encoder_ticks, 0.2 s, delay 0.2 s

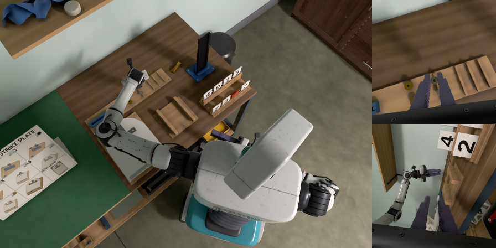R joints 21 32 -77 107 -7 11 -56, 301 144 102, 19 98 1, 1 1 -100, 22. L joints 25 78 -33 87 -121 66 55, 470 621 74, 30 30 -91, 72 -70 0, 19. Torso joints 332. Base. Camera -155 145 1388, 34 10 -94, 27 -96 -1
2290,2407,1177,3260,1968,2173,1412,22,2332,2939,1667,3040,673,2800,2677,19,332,0,0,2048

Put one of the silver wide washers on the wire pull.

2290,2407,1177,3260,1968,2173,1413,22,2218,3208,1575,3228,794,2601,2801,13,332,0,0,2048
